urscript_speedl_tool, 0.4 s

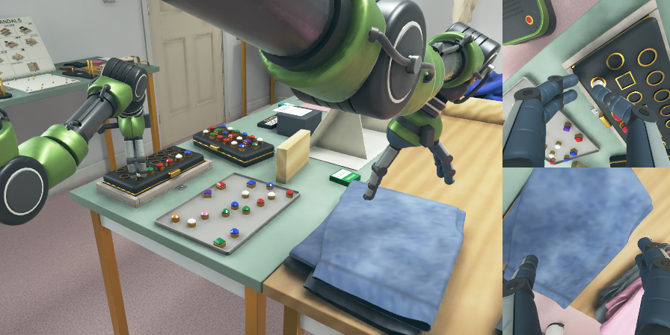R 280 342 668, 12 98 16, 97 -15 20, 126, tips 0 -75 146, 12 74 147, -12 74 147. L -274 425 906, 3 100 -8, -26 8 96, 18, tips 0 16 143, 12 -19 146, -12 -19 147. Camera 503, 0 42 91, 100 1 0

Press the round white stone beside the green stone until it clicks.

speedl(in_tool([-0.002, 0.000, 0.000, 0.00, 0.00, 0.00]), a=5) # right
rq_move(0) # right
set_thumb([0.000, 0.000, 0.000]) # right
set_index([0.000, 0.000, 0.000]) # right
set_middle([0.000, 0.000, 0.000]) # right
speedl(in_tool([-0.003, 0.000, -0.030, 0.00, 0.00, 0.00]), a=5) # left
rq_move(203) # left
set_thumb([0.000, 0.009, 0.006]) # left
set_index([0.000, 0.000, 0.000]) # left
set_middle([0.000, 0.000, 0.000]) # left
